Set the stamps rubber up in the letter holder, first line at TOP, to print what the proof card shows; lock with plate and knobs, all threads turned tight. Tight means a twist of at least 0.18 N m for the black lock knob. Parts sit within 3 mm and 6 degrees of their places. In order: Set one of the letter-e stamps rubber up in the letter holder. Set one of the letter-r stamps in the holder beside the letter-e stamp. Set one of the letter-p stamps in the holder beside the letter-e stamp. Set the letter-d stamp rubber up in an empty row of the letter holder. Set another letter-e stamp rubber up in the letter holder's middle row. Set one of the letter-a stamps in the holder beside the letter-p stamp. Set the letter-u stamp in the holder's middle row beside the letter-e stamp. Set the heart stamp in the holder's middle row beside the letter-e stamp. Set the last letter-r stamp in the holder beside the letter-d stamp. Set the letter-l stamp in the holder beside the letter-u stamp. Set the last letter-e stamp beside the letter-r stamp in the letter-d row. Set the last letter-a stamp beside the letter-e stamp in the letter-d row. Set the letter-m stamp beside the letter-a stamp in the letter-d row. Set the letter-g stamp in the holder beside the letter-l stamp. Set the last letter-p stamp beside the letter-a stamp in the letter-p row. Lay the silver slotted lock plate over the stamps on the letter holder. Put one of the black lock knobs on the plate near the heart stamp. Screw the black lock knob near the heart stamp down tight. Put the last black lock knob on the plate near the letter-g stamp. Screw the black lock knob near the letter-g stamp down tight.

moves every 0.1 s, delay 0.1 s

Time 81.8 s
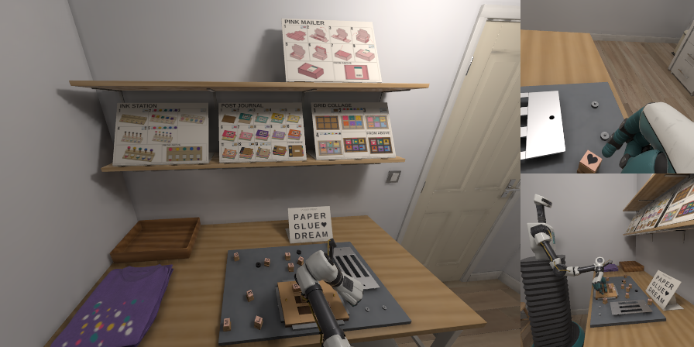C522 R586669369523591534583501444017t515524625i515569625m507543574r490540566l478539559e553636288

R503498498499510500500
hold
R500498499500500500500
hold
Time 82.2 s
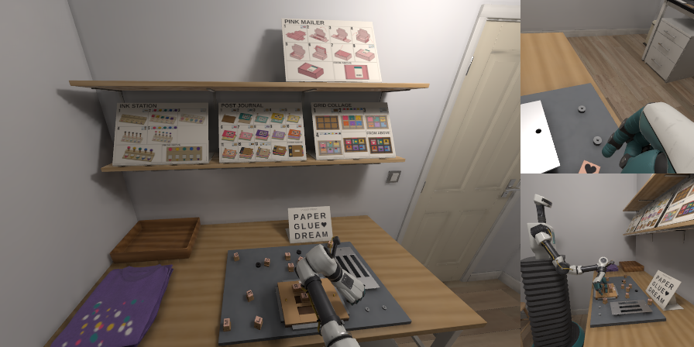C522 R587669369526591531577500436017t515524625i515569625m507543574r490540566l478539559e552635291

R500499499
R502507498
R505515498
R506519499
